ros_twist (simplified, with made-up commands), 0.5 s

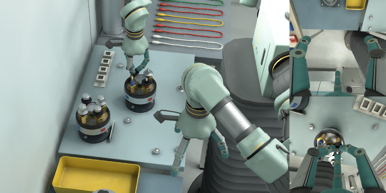R 509 -109 145, 0 0 -100, -34 -94 1, 12, tips 0 -15 146, 12 7 146, -11 6 146. L 329 412 329, 0 0 -100, 45 -89 0, 142, tips 0 82 147, 71 -41 147, -71 -41 147. Base. Camera 429 1178 1266, 2 -71 -70, -100 -5 2

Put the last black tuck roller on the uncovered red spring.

right_twist: {linear: {x: -0.074, y: -0.022, z: 0.066}, angular: {x: 0.01, y: 0.01, z: -0.07}}
right_gripper: {position: 0.023}
right_thumb: {thumb_x: 0.000, thumb_y: -0.025, thumb_z: 0.006}
right_index: {index_x: 0.027, index_y: 0.016, index_z: 0.009}
right_middle: {middle_x: -0.028, middle_y: 0.017, middle_z: 0.009}
left_twist: {linear: {x: 0.000, y: 0.000, z: 0.000}, angular: {x: 0.00, y: 0.00, z: 0.00}}
left_gripper: {position: 0.142}
left_thumb: {thumb_x: 0.000, thumb_y: 0.000, thumb_z: 0.000}
left_index: {index_x: 0.000, index_y: 0.000, index_z: 0.000}
left_middle: {middle_x: 0.000, middle_y: 0.000, middle_z: 0.000}
cmd_vel: {linear: {x: 0.000, y: 0.000}, angular: {z: 0.000}}
